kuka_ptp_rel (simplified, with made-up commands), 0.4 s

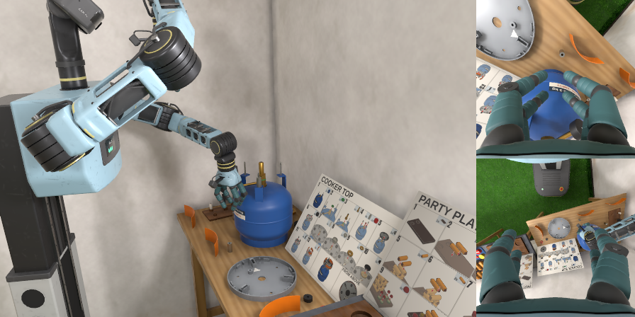R joints 118 2 -63 89 -59 115 -169, 281 48 1338, 0 0 -100, 0 100 0, 112, tips 19 -66 131, 19 66 131, -19 66 131, -19 -66 131. L joints 50 57 -73 111 58 -84 12, 427 250 895, 7 9 -99, -75 66 1, 22, tips 19 19 131, 19 -19 131, -19 -19 131, -19 19 131. Torso joints 786. Base. Camera 371 -1014 1466, 7 95 -31, 99 -9 -5

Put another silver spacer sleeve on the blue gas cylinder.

L: PTP_REL {A1 -5.63, A2 -8.55, A3 -0.43, A4 -11.53, A5 -5.71, A6 -0.13, A7 31.57}
L: GRIP(22.6)
